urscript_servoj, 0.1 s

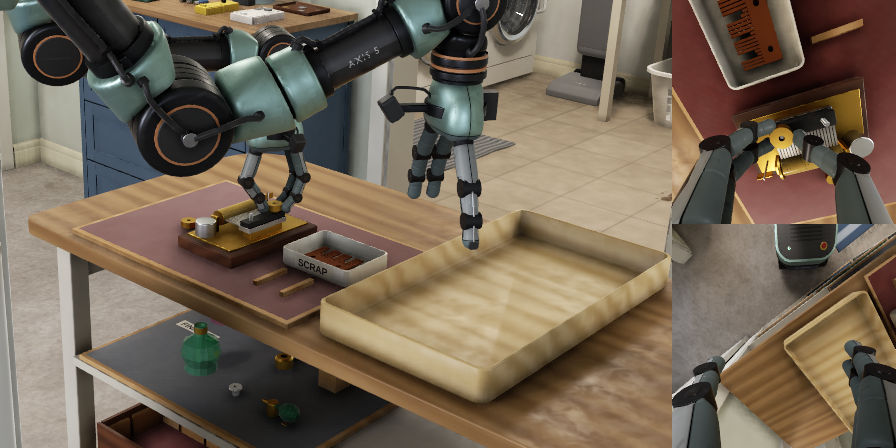R joints 30 -10 87 -10 -117 -89, 564 -184 257, 0 1 -100, 0 100 1, 126, tips 0 -75 146, 12 74 147, -12 74 147. L joints 11 14 80 14 -90 10, 486 327 79, 0 1 -100, -98 -22 0, 17, tips 0 17 145, 12 -17 146, -12 -17 147. Torso joints 889. Base. Camera 124 -1253 693, 26 89 -37, 96 -27 4
servoj([0.5255, -0.1748, 1.5165, -0.1729, -2.0338, -1.5572]) # right
rq_move(0) # right
set_thumb([0.000, -0.075, 0.146]) # right
set_index([0.012, 0.074, 0.147]) # right
set_middle([-0.012, 0.074, 0.147]) # right
servoj([0.1842, 0.2435, 1.3978, 0.2430, -1.5736, 0.1817]) # left
rq_move(221) # left
set_thumb([0.000, 0.017, 0.145]) # left
set_index([0.012, -0.017, 0.146]) # left
set_middle([-0.012, -0.017, 0.147]) # left
set_torso([0.889])
set_base([0.000, 0.000, 0.0000])

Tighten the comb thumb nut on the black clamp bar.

servoj([0.1904, 0.2467, 1.3881, 0.2519, -1.5755, -0.3088]) # left
rq_move(251) # left
set_thumb([0.000, 0.006, 0.142]) # left
set_index([0.012, -0.009, 0.144]) # left
set_middle([-0.012, -0.008, 0.144]) # left
set_base([0.000, 0.000, -0.0003])
